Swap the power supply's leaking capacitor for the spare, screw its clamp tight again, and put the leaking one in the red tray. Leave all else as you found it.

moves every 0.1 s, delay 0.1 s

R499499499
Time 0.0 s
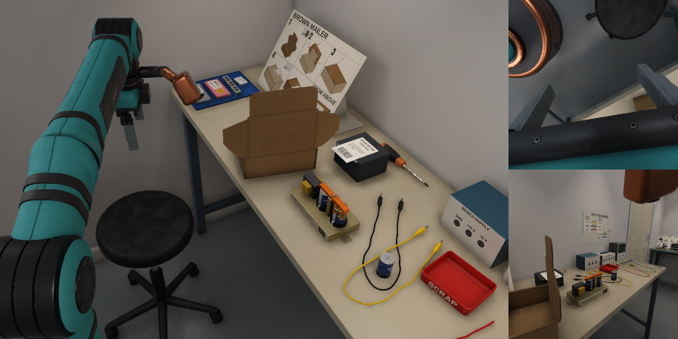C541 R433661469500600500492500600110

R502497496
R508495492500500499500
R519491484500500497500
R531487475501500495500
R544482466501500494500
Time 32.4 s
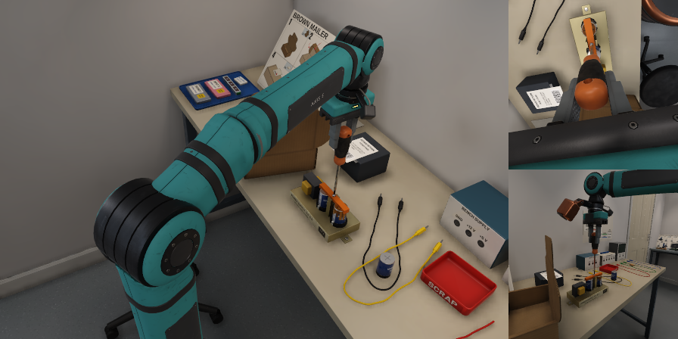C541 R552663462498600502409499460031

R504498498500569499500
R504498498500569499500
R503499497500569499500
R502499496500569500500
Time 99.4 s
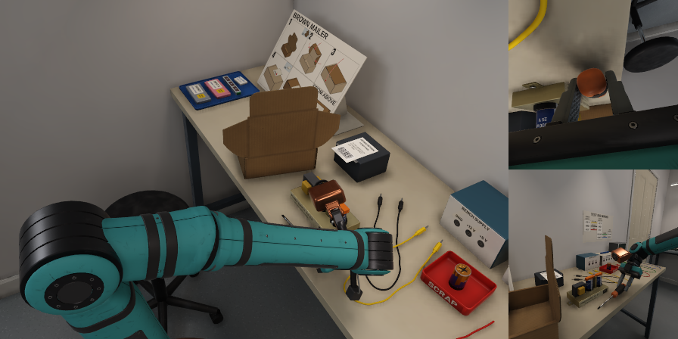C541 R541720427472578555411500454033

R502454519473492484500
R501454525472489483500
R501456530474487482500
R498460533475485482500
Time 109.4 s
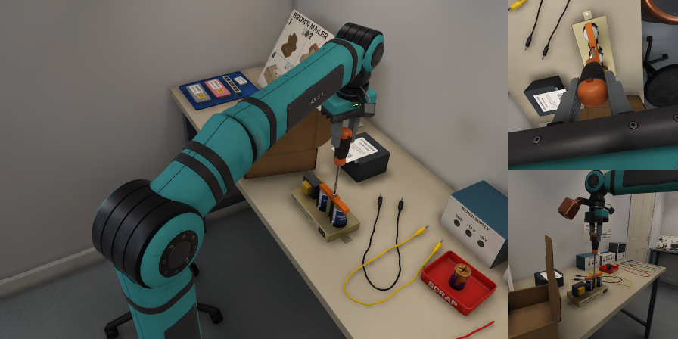C541 R553661460500600501411501455031

R499503499500564500500
R499503499500569500500
R499503499500570500500
R499503499500570500500
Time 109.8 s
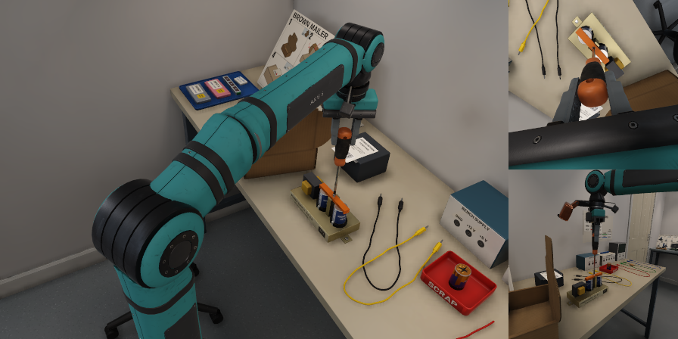C541 R553661460500600500401500514031

R499503499500570500500
R499503499500570500500
R499503499500570500500
R499503499500569500500
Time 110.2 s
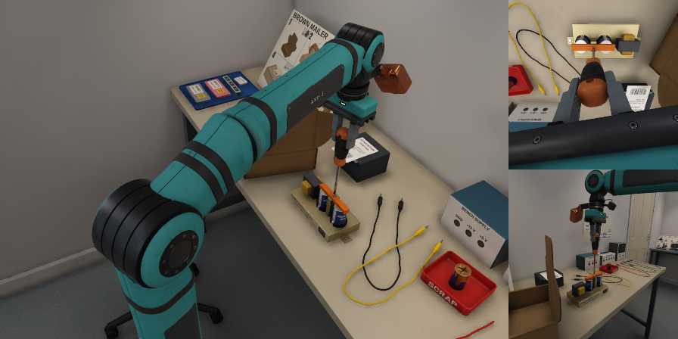C541 R553661460500600500442500582031

R499503499500569500500
R499503500500570500500
R499503500499570500500
R499503500499570500500
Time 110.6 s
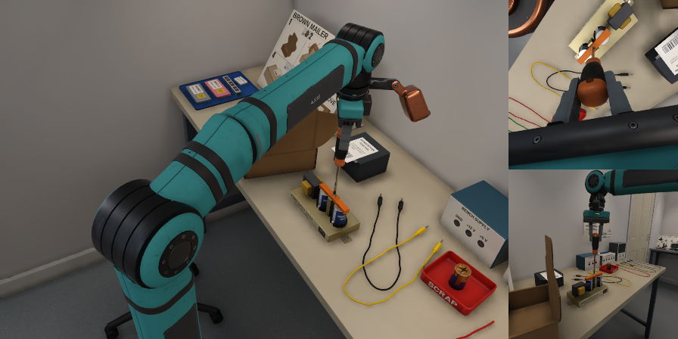C541 R553661460500600500520500598031

R499503500500570500500
R499503499500570500500
R499503499500570500500
R500503499500570500500
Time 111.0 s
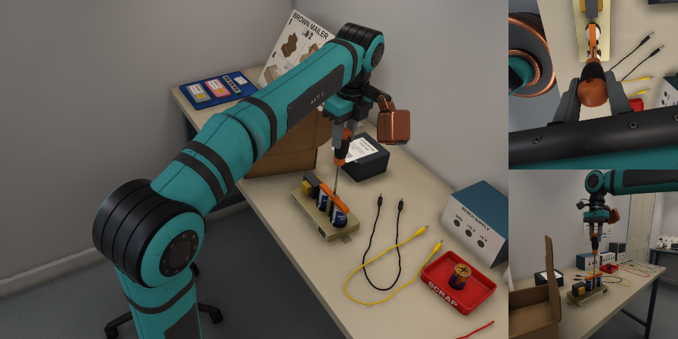C541 R553661460500600500585500552031

R500503499500570500500
R500502499500566500500
R500499499500547500500
R499495499500521500500
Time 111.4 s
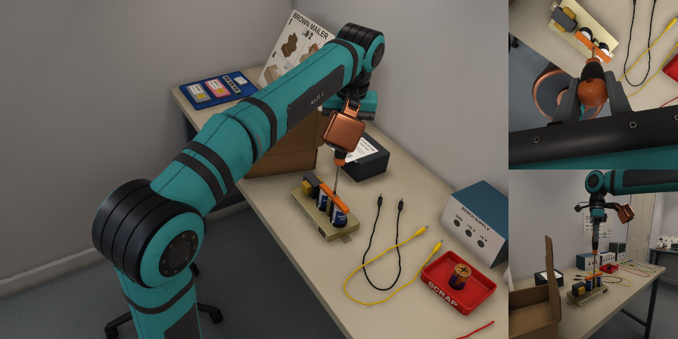C541 R553661460500600501597500474031

R499494499500485500500
R499494499500457499500
R499497499500439499500
R499498499500433499500
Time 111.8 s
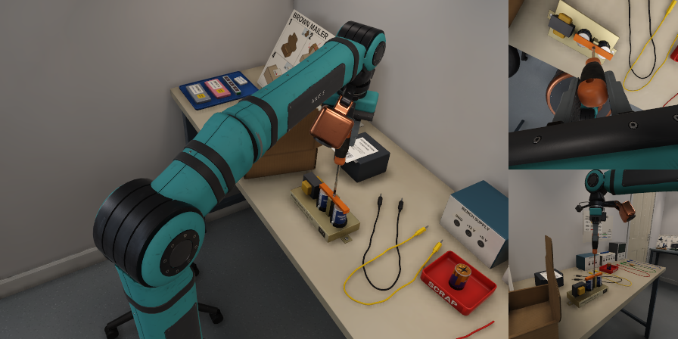C541 R553660460499600500597501474031

R499498499500431499500
R499498499500431500500
R499498499500431500500
R499499499500431500500
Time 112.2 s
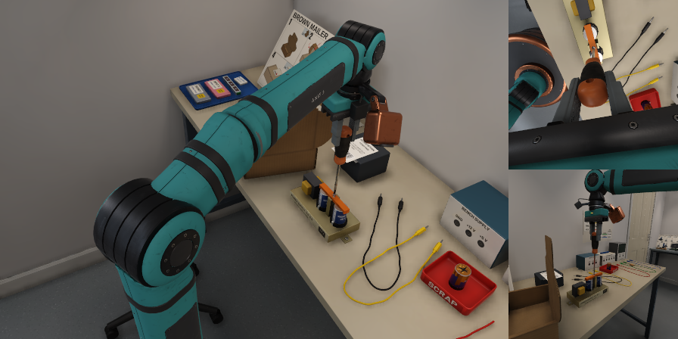C541 R553660460499600500580501560031

R499498499501431499500
R499498498501431499500
R499498499501431499500
R499499499500431500500
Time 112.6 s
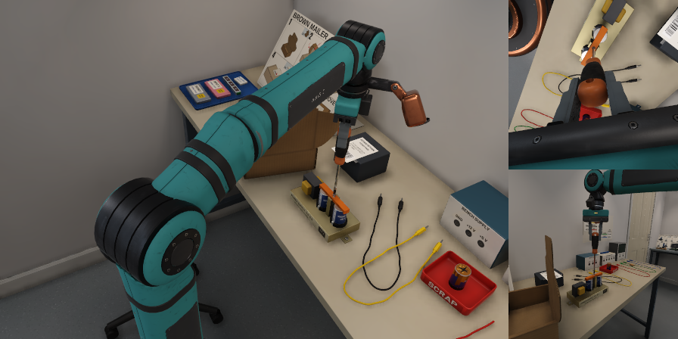C541 R553660460500600500522500598031

R499499499500431500500
R499499499500431500500
R499498499501431500500
R499498499501431500500
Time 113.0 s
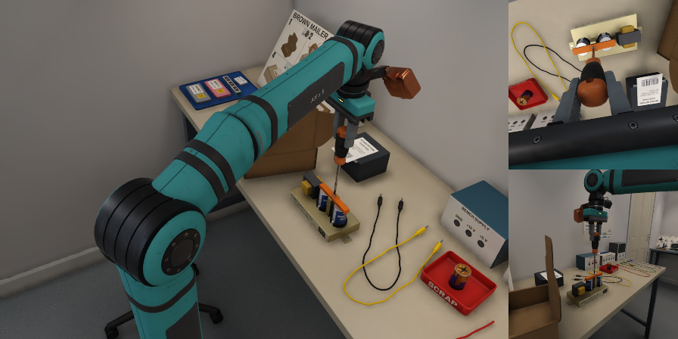C541 R553660460500600499444501583031

R499498499501431500500
R499498499500431500500
R499499499500431500500
R499499499500431500500
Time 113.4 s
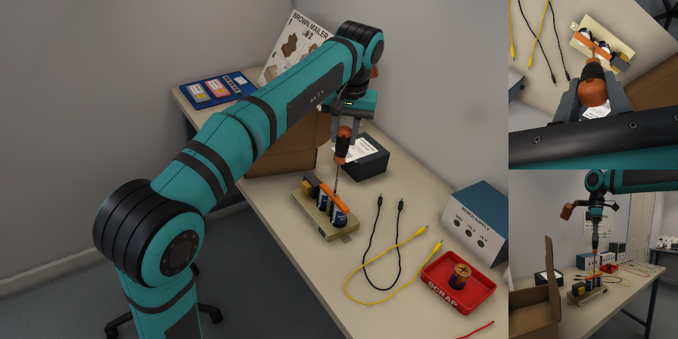C541 R553660460501600500401501516031

R499499499500431500500
R499498498500431500500
R499498498499433500500
R499499499499451500500
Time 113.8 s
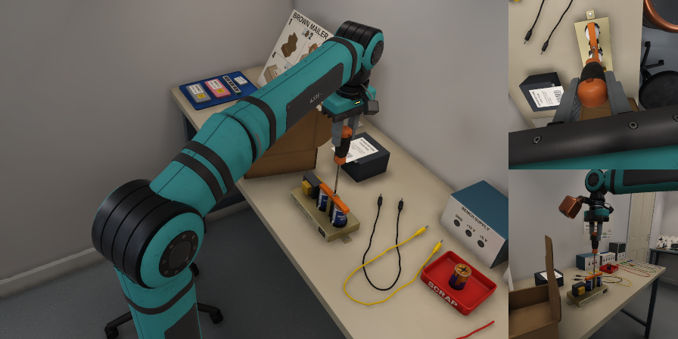C541 R553660460501600501421501439031

R499499499500473500500
hold
hold
hold
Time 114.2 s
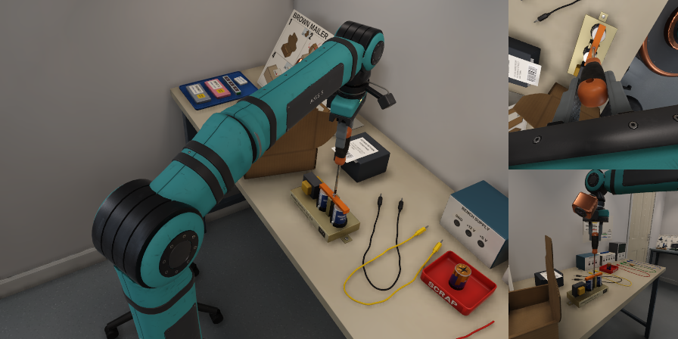C541 R553660460501600501454501411031

R499499498
R498500498
R498503498
R498505498500504500500
R499505498500523500500
